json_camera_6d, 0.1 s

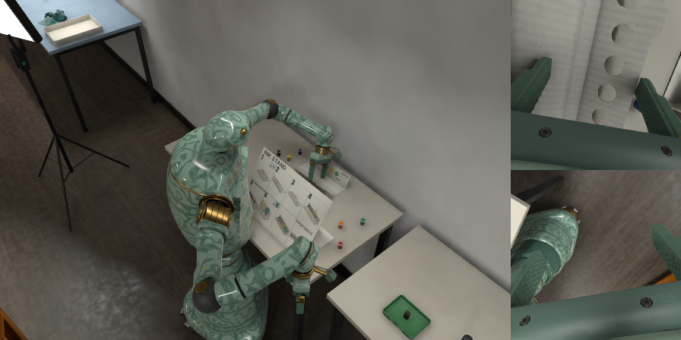R 138 377 1357, 3 72 70, -10 69 -71, 110. L 294 33 2114, -15 95 27, -70 9 -71, 87. Base. Camera 1541, -3 -72 -70
{"right": {"position": [0.138, 0.377, 1.357], "rotation": [0.995, 0.044, -0.093, -0.097, 0.695, -0.713], "gripper": 0.110}, "left": {"position": [0.294, 0.033, 2.114], "rotation": [0.698, 0.300, -0.650, -0.699, 0.091, -0.709], "gripper": 0.087}, "base": [0.000, 0.000, 0.000]}

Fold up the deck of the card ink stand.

{"right": {"position": [0.139, 0.376, 1.357], "rotation": [0.995, 0.044, -0.093, -0.097, 0.694, -0.713], "gripper": 0.110}, "left": {"position": [0.290, 0.042, 2.117], "rotation": [0.671, 0.408, -0.619, -0.712, 0.121, -0.692], "gripper": 0.102}, "base": [0.000, 0.000, 0.000]}
